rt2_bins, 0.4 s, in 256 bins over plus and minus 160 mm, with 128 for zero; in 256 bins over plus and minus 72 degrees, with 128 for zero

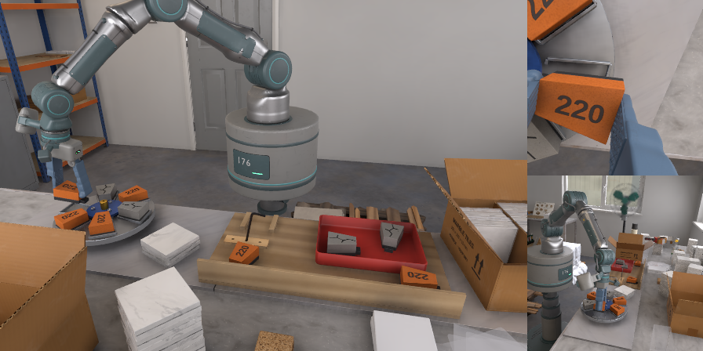R 649 -312 902, 6 -18 -98, 30 -94 19, 66. Base. Camera 1157 610 1353, -79 -44 -42, -49 87 -1

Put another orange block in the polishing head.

0 128 128 127 128 128 128 96 128 128 128
